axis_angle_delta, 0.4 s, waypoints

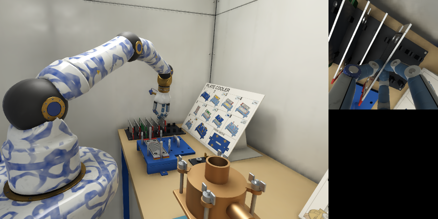R 615 354 937, 5 20 -98, 96 -28 0, 0, tips 0 -8 147, 5 5 146, -5 5 146. Base. Camera 53 -462 1232, 56 79 -25, 82 -58 2

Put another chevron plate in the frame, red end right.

position: -2.3 -5.1 5.2; rotation: -0.09 0.99 -0.13 10.8; gripper: 2.5; thumb: 0.0 2.5 -1.6; index: -2.4 -1.8 -2.1; middle: 2.4 -1.8 -2.1
base: 0.0 0.0 0.0
